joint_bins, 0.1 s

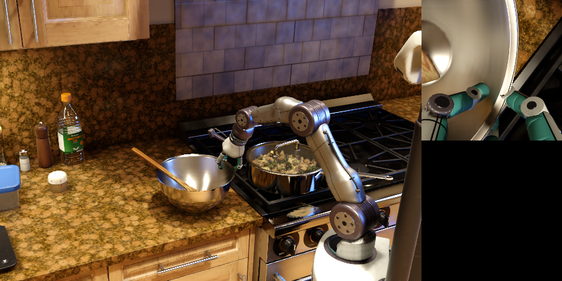R joints 27 31 83 39 96, 507 -227 109, 40 -20 -89, -54 -84 -5, 12, tips 0 -10 122, 3 2 121, -21 12 121. Torso joints 597. Camera 57 1239 869, 30 -87 -40, -94 -33 2

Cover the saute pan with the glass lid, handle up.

128 128 128 128 128 0 128 125 131 128 131 129 129 130 129 128
